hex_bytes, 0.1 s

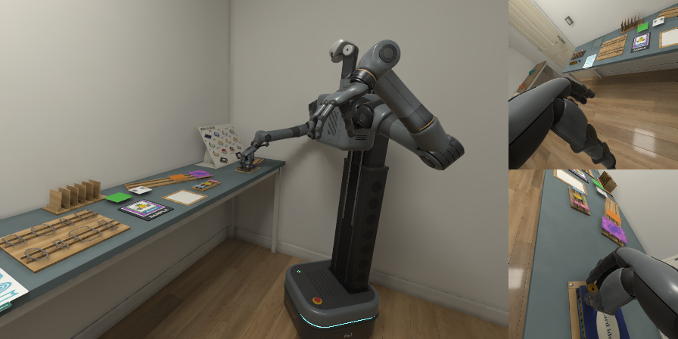R -31 423 1578, 1 100 0, -90 1 -43, 11, tips 16 34 123, 25 62 124, 6 62 124, -13 40 58. L 215 82 690, 0 100 0, 97 0 25, 96, tips 17 13 122, 29 -106 123, 6 -107 125, -18 -107 121. Base. Camera 1257, 1 27 96, 100 -3 0

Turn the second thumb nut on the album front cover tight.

80880C7FF7E37F4A61FFF7FB7E581B80081281180080C80D800800800800800800800800800000800800800800800800800800800800800800800800800
